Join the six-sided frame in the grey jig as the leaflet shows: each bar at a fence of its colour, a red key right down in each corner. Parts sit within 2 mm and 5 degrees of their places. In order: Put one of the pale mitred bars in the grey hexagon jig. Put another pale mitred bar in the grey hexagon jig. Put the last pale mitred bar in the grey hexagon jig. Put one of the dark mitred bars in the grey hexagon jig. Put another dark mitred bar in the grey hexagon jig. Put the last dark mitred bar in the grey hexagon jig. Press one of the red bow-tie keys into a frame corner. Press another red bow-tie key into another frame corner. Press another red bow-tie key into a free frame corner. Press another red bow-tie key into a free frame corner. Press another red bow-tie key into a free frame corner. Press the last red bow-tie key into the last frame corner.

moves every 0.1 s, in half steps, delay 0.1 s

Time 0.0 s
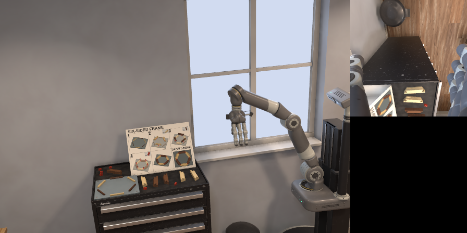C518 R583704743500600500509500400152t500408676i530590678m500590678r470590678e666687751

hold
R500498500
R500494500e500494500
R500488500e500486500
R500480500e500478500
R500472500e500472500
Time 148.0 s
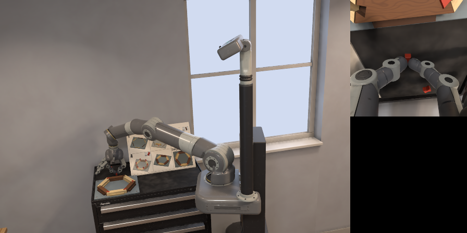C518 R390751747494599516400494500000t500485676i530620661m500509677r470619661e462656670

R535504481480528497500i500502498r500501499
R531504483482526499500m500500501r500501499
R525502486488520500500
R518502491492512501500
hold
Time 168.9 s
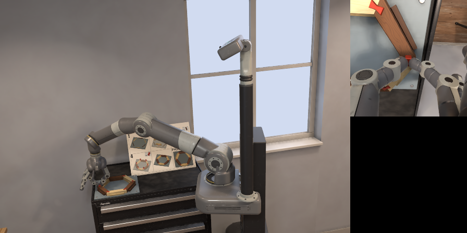C518 R372745700496600508402497482001t500487676i530598675m500510678r470595676e455642647

Rt500503499i500504498m500495498r500506497
Rt500501500i500499501m500498500r500499501
R500502500t500499500i500496502m500501500r500494503
Rt500498500m500502500
R500498500t500497500m500503500
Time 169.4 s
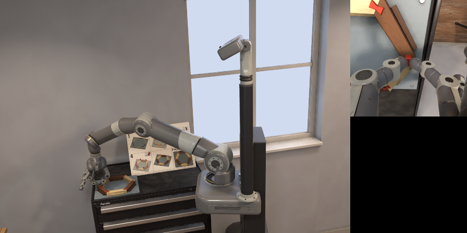C518 R372745700496600508402497482003t500485676i530600674m500511678r470597675e455642647

R502488500t500496500m500505500
R508478501t500495500i500513493m500507500r500514492
R520484503i500516490m500505500r500519489
R530496505i500520487r500522486
R522510503r500516489
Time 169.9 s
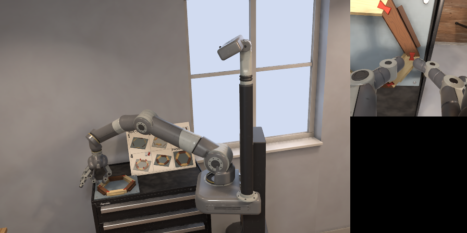C518 R375742701496600508402497482015t500480676i530611668m500518678r470610668e457638647

R508514503i500510492r500510492
R500514500r500506495
R500508500i500504497
R500504500
hold
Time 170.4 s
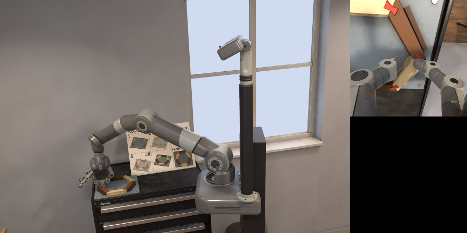C518 R377744701496600508402497482016t500480676i530625657m500518677r470624657e457637647

Ri500501499
Rm500501501
Rt500495500m500506501
R500498500t500486500m500517501
R500492500t500479500m500528501
R500478500t500482500m500529500
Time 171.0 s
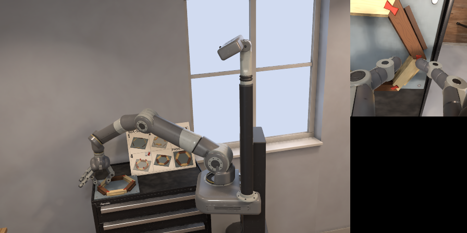C518 R377744701496600507402497482032t500472676i530623658m500527678r470625657e457637647

R504464499m500511500
R515446494498500500500m500499500
R526430492496500497500
R532418491496500497500m500496500
R536414490496500497500
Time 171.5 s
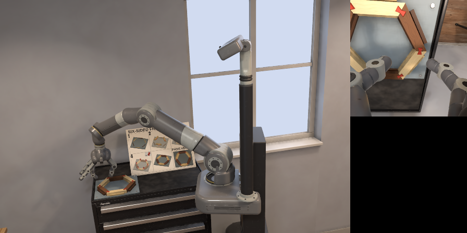C518 R381730700496600506402497482061t500457676i530623658m500542678r470624657e461629646

R538412488494500497500
R538412488495500495500
R538414490
R538414490497500495500
R536420490495500495500
